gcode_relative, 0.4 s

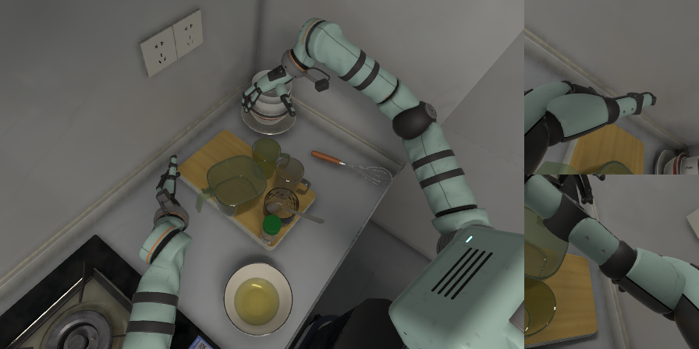R 680 -257 223, -1 0 -100, 70 71 0, 73, tips 103 4 28, 18 89 104, 3 90 105. L 711 -9 187, 14 -98 -11, -83 -17 53, 24, tips 60 -43 93, 19 -81 104, 4 -78 100. Camera 395 221 796, 26 -47 -85, -79 -60 9

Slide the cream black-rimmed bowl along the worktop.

T1 G91 G1 X0.0 Y0.0 Z0.0 A0.0 B0.0 C0.0 S73.2
T2 G91 G1 X0.0 Y0.0 Z0.0 A0.0 B0.0 C0.0 S80.6
T2 M100 (thumb) -26.2 20.3 -2.0
T2 M100 (index) 0.6 -3.9 -0.3
T2 M100 (middle) 0.3 -3.6 1.3
